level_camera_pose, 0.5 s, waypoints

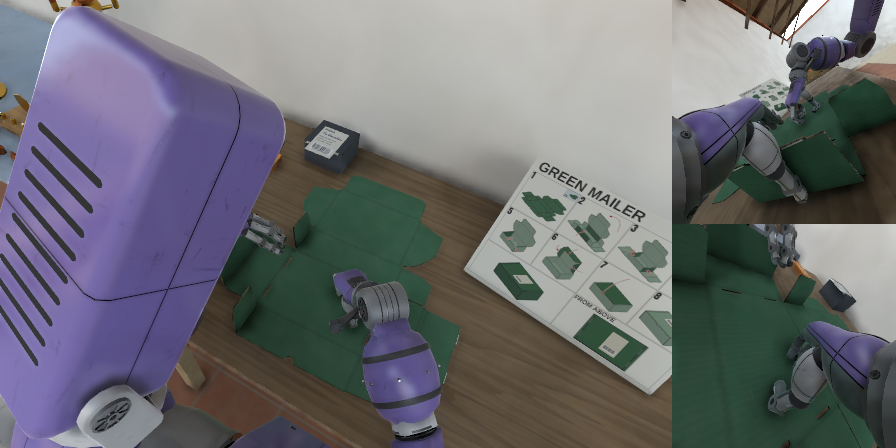R 67 790 420, 0 100 2, -32 -2 95, 25, tips 18 19 106, 16 75 107, 6 44 74, -10 40 66. L -127 731 515, 52 85 -11, -83 53 17, 96, tips 15 13 123, 21 -106 124, 4 -106 125, -13 -107 121. Base. Camera 788, 5 77 64, 100 -6 0
R517697355500600502468498595025t500500500i500500500m500500500r500500500 L468683379552585489417553517096t500500500i500500500m500500500r500500500 B500500500

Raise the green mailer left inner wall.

R517700355501600500468500595029t500499501i498507505 L480666373560579488423561516093t501498501
